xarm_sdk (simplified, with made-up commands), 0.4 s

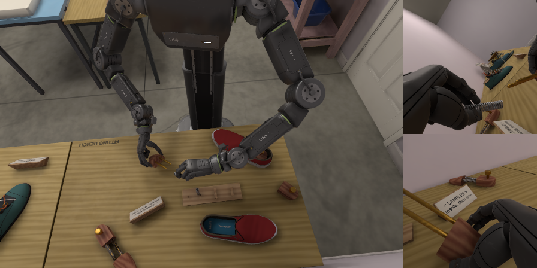R 445 -117 68, 37 65 -66, 87 -50 0, 49, tips 13 8 104, 20 69 106, 5 70 105, -9 36 47, -18 35 43. L 531 29 178, 33 -57 -75, -12 76 -64, 6, tips 13 -30 105, 20 -49 106, 6 -49 106, -8 -35 48, -18 -35 43. Base. Camera 772 163 918, -48 -11 -87, -17 99 -4
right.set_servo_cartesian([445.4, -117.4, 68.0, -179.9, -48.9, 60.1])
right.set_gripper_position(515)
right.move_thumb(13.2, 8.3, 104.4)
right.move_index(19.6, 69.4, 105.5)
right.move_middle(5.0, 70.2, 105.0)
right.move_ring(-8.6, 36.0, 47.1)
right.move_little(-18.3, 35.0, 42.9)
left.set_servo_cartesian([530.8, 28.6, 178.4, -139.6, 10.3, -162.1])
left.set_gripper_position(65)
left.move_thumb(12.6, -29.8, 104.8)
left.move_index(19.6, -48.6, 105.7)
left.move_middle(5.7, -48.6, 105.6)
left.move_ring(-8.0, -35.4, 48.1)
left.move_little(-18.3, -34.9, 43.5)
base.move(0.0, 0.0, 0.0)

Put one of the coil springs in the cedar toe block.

right.set_servo_cartesian([445.4, -117.7, 68.0, -179.7, -48.9, 60.0])
right.set_gripper_position(359)
right.move_thumb(15.1, 31.1, 100.5)
right.move_index(18.7, 56.9, 103.7)
right.move_middle(5.4, 59.8, 103.1)
right.move_ring(-8.9, 35.4, 46.9)
right.move_little(-18.0, 35.0, 42.8)
left.set_servo_cartesian([521.6, 12.1, 179.2, -133.1, 1.6, -161.4])
left.set_gripper_position(0)
left.move_thumb(13.4, -38.6, 102.3)
left.move_index(18.9, -44.6, 104.5)
left.move_middle(5.3, -44.2, 103.7)
left.move_ring(-8.1, -34.6, 48.8)
left.move_little(-18.1, -34.9, 43.4)
